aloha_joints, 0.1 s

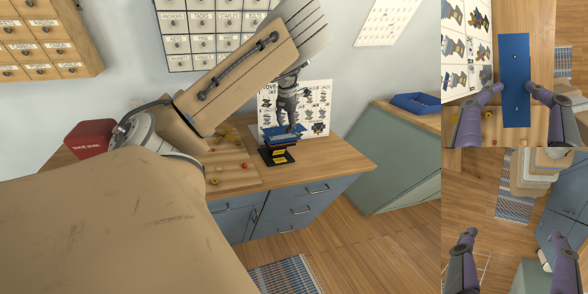R joints 134 27 -94 120 -83 41 95, 295 -182 255, 0 0 -100, 0 100 0, 126, tips 0 -74 146, 0 74 147. L joints 122 -1 122 73 68 24 -83, 508 426 173, 24 -5 -97, -21 -98 0, 37, tips 0 27 146, 0 -27 146. Torso joints 539. Base. Head 65 42. Camera 55 77 520, 31 67 -67, 91 -42 0
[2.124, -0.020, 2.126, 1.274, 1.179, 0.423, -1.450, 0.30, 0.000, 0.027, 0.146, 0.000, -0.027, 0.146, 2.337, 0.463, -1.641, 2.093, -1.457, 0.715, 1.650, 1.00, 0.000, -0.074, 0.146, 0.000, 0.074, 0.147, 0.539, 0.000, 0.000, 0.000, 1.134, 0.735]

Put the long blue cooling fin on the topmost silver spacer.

[2.120, -0.027, 2.119, 1.284, 1.176, 0.411, -1.464, 0.18, 0.000, 0.012, 0.141, 0.000, -0.005, 0.138, 2.337, 0.463, -1.641, 2.093, -1.457, 0.715, 1.650, 1.00, 0.000, -0.074, 0.146, 0.000, 0.074, 0.147, 0.539, 0.000, 0.000, 0.000, 1.134, 0.735]
